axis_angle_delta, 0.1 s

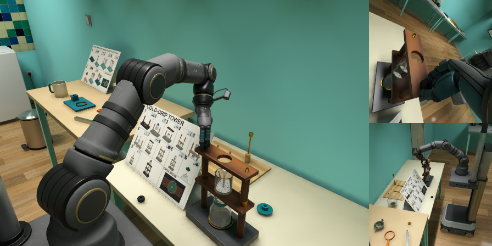R 477 61 292, 0 -1 -100, -75 -66 1, 21, tips 13 22 105, 18 56 106, 4 55 104. Base. Camera -42 -431 708, 59 68 -44, 75 -66 -1

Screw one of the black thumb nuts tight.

position: 0.0 0.0 -0.1; rotation: 0.03 0.00 1.00 13.5; gripper: 2.3; thumb: 0.0 -0.1 0.0; index: 0.1 0.1 0.0; middle: 0.0 0.2 0.0
base: 0.0 0.0 0.0
